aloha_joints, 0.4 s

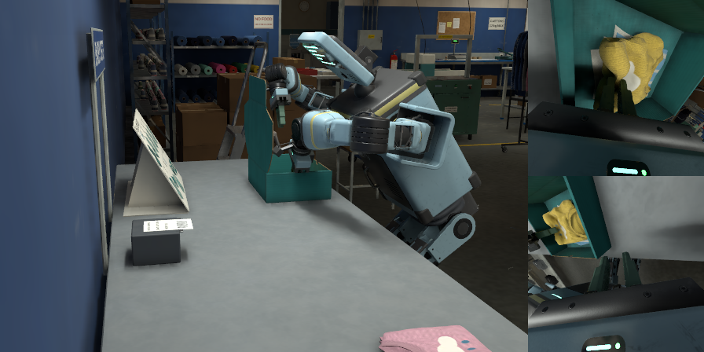R joints 132 80 -68 126 127 -90 54, 363 -278 188, 1 47 -88, 0 -88 -47, 22. L joints 136 46 -99 128 -80 55 79, 411 72 61, 3 -50 -87, -2 -87 50, 7. Torso joints 306. Base. Camera 912 1805 515, -22 -95 -24, -97 22 0
[2.371, 0.810, -1.735, 2.236, -1.394, 0.957, 1.371, 0.06, 2.307, 1.394, -1.195, 2.205, 2.218, -1.575, 0.949, 0.20, 0.306, 0.000, 0.000, 0.000]

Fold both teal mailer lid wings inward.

[2.371, 0.809, -1.736, 2.236, -1.394, 0.958, 1.371, 0.29, 2.307, 1.394, -1.195, 2.205, 2.218, -1.575, 0.949, 0.20, 0.306, 0.000, 0.000, 0.000]
